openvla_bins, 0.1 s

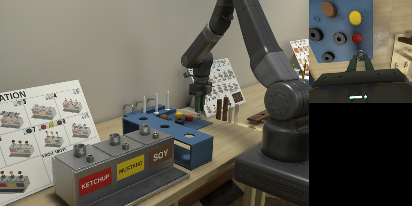R 202 27 1480, -1 96 28, 69 -19 69, 22. Base. Camera 503, 1 -96 -28

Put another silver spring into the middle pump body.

120 120 113 128 128 128 41 128 128 128
